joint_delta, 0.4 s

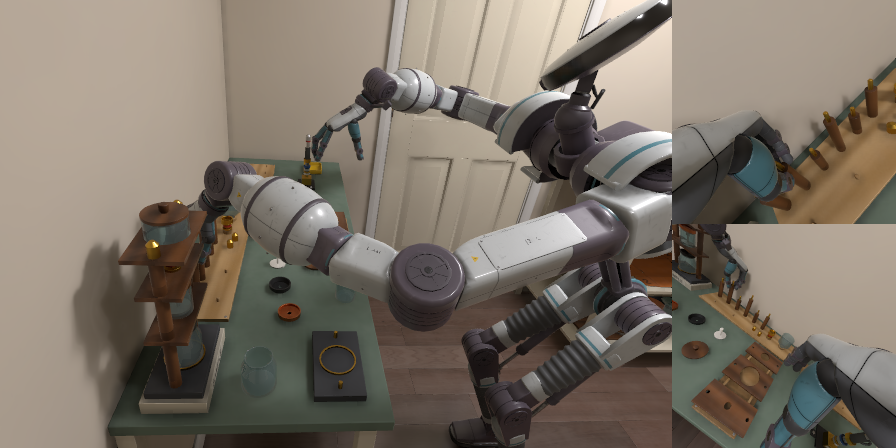R joints 69 85 -27 126 73 -70 33, 615 -412 233, 0 -1 -100, 99 11 0, 119, tips 21 -14 152, 32 129 154, 7 130 155. L joints 104 18 -65 65 49 -67 29, 989 13 112, 0 1 -100, -97 25 0, 14, tips 22 -41 153, 33 -74 155, 9 -75 155. Torso joints 383. Base. Camera 745 845 679, -10 -87 -49, -99 7 8

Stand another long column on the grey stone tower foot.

R506485500497492487501500t500500500i502498500m502499500 L501500501500501498499487t500494498i500502499m500503499 B500500500
